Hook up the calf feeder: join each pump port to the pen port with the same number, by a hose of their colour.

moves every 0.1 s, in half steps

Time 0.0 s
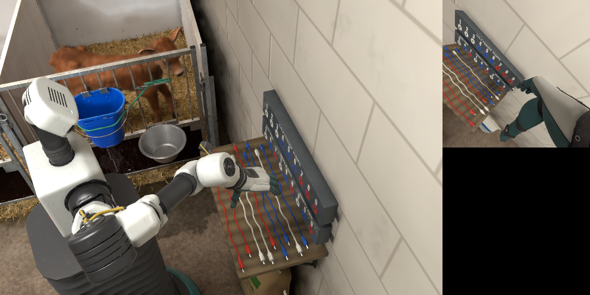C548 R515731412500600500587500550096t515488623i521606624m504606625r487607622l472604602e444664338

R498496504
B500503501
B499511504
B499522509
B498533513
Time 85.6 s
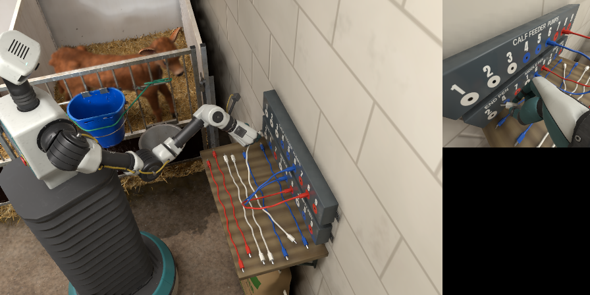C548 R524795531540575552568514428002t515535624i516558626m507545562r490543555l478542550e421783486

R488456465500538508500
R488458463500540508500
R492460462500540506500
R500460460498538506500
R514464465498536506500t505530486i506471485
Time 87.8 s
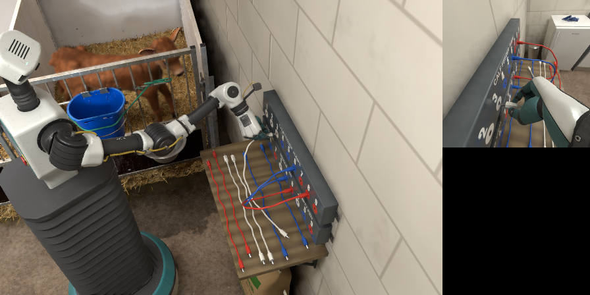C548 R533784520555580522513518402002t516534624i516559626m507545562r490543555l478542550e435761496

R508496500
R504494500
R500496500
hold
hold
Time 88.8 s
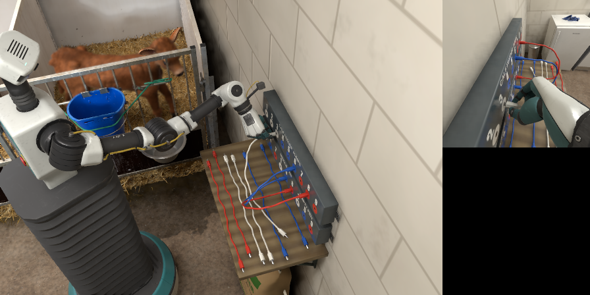C548 R536783521555581522513517402002t516535624i516559626m507545562r490543555l478542550e437755498

R510498509t505525490i504474489
Rt506528488i506471487
Rt506530486i507468484
R506496504t506531485i507466482
hold
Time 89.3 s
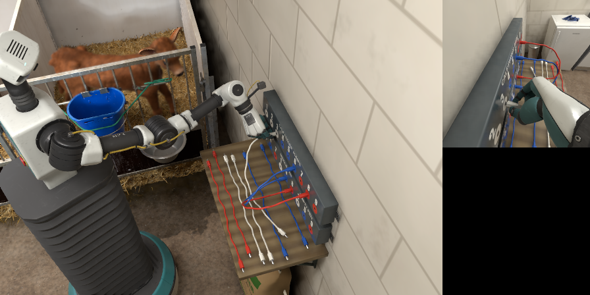C548 R537783521555581522513517402001t516537624i515560626m507545562r490543555l478542550e438753498

hold
hold
hold
R504496502t503516494i503482493
R502496502t500499500i500499500
Rt500498500i500502500
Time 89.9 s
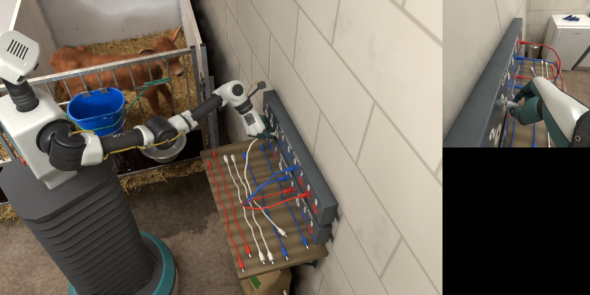C548 R537783521555580522513518402003t515535624i515562626m507545562r490543555l478542550e438754498

R498498502500498498500t501496500i500503500
R488500497500494492500t501496500i500503499
R474502493503488486500
R467504488503484482500t500499500
R467502488503484482500t500499500i499500500m500499505r500498504l500498504
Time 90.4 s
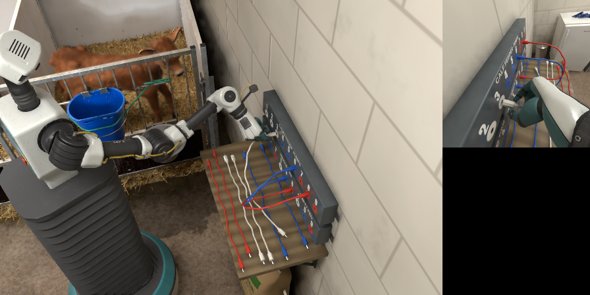C548 R533784520560575528523517404009t516531624i515565625m507545562r490543556l478542551e432766494

R478500493503490488500i500499500m500499504r500499503l500499503
R492498498t499499501m500500506r500498506l501498506
Rm500500503l501500503
Rt499504500i500494500m500499508r500499507l501499505
Rt500505500
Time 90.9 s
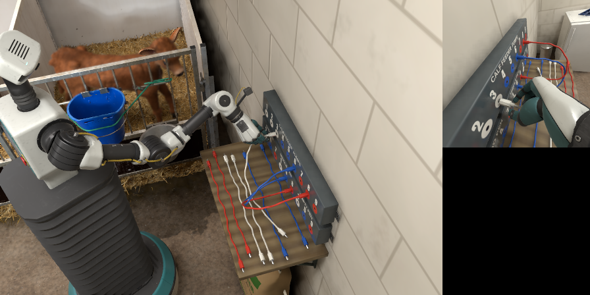C548 R532785520562572531526518405005t515532624i515562626m507543572r490540565l479539558e429772492

Rt500503500i500496500r500500503
Rt501507498i501493498m499500500r500500499
Rt500501500i500498500m499500500r500499500
R500496500t500507498i501492498m500500499r500500499l500500499
R502496502t501513496i502486495m500500497r500500497l500500497
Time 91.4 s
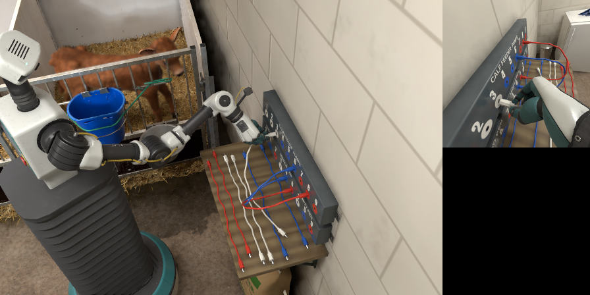C548 R532785519562572530526518405000t515537624i516556625m506543574r490540565l479539559e429772492

R506494504t502522491i504478490l501500497
R508492504t503522491i504478490m500500497r500500497
R510490507m500500497r500500497l501501498
R514490509m500500497l500500498
R517492511t503521491i504477489m500500497r500500497l500500498
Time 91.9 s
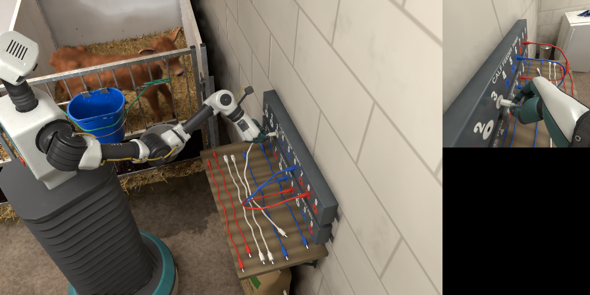C548 R533784520562573530526517405000t514539623i517556625m506544569r490540560l479540555e430770493

R519494513m500500497l500500498
R521494515m500500497r500501497l500501498
R523496515
R519494515m500500497l500501498
R521494515r500501499
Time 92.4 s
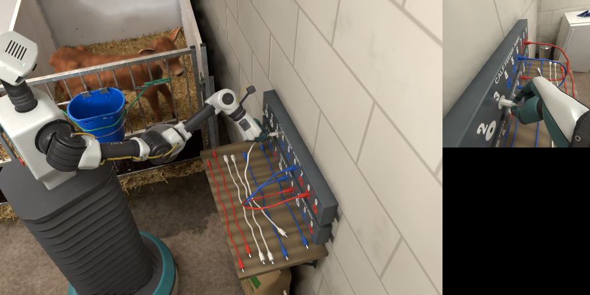C548 R534784520562573529525517405000t513540623i516557625m506544564r490541557l478541552e432767493

R521494515
Rm500501499r499501499l500501499
R521494515
hold
Rr500502499
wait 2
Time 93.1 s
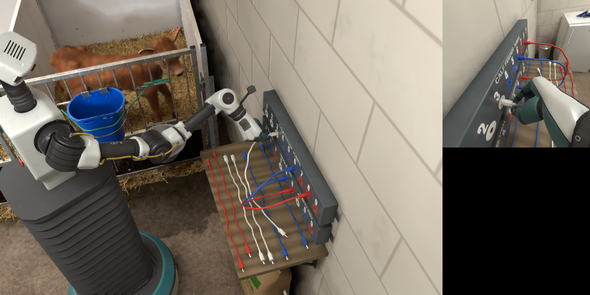C548 R534784520561573529525517405000t512540622i516557625m506545563r490543555l478542550e432766494

R515494511t505517494i504478491m500500501r500500501l500500501
R510496509t504506498i502490496m500498503r500498504l501499503
R504496504t503493501i500502499m500500506r500498507l501497507
R496492500t502489502i499507500m500499506r500498508l501498507
R486474493t502488502i499507501
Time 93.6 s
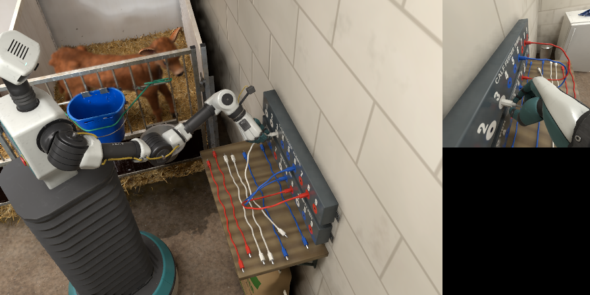C548 R534784520562572530526518405003t515535624i516561625m506544569r490541563l479539557e431769493

R477454489t500493501i499506501m500500502r500499503l500500502
R473446489498496500500t500498500i500502500m500500502l500500501
R473446489494492502500m500500502r500500501
R475444483490486505500i500499500m500500502
R477442475484480507500m500500502
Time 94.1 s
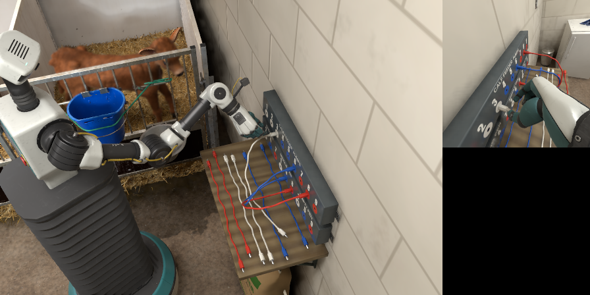C548 R528771516558575531532514406011t515528624i515565626m507543573r490540566l478539559e430771492

R482454459480474509500m500500502
R489472449475472511500
R495484444475470511500
R497488444476470509500
R497494444476470509500
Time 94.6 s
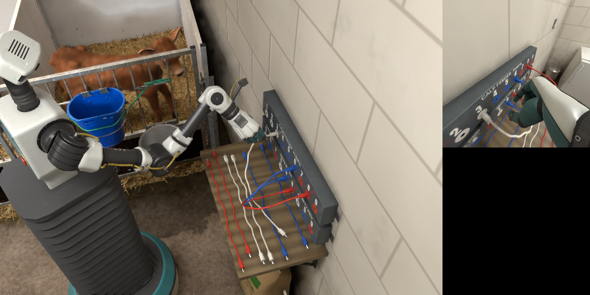C548 R526767505545585528552500415011t515528624i515565626m507543574r490540566l478539559e433774484

R499494446476472509500
R499496446476470507500
R501498446476470507500
R499500444476470507500
R501500444476470507500
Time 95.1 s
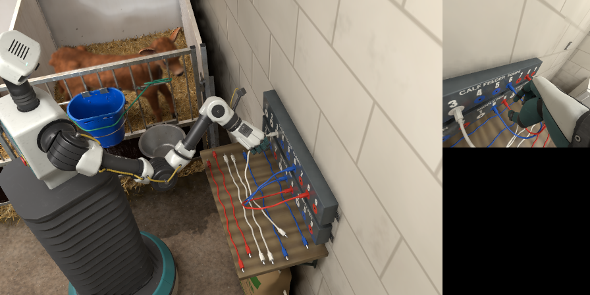C548 R527767489532593518575487435011t515528624i515565626m507543574r490540566l478539559e437777470

R499500444476470507500
R499500446476470505500
R499502446474470505500
R501504446474470505500
R501506448474472505500
